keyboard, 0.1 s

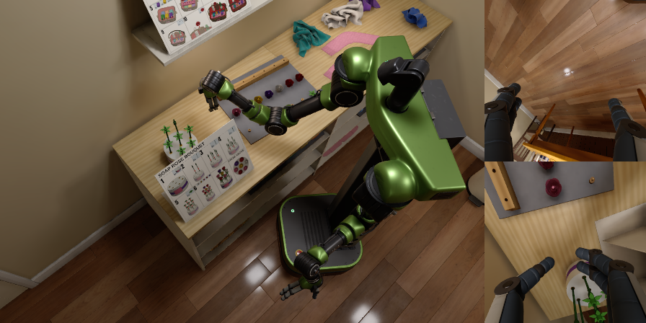R -140 1339 1007, 0 100 -3, 45 -2 -90, 32, tips 0 -25 146, 12 24 147, -12 24 147. L 249 1562 190, -30 88 -37, 94 33 2, 126, tips 0 75 145, 12 -74 147, -12 -74 147. Base. Camera 2367, 1 88 47, 100 -1 0

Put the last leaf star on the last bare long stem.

R> d21 f7 w10 e3
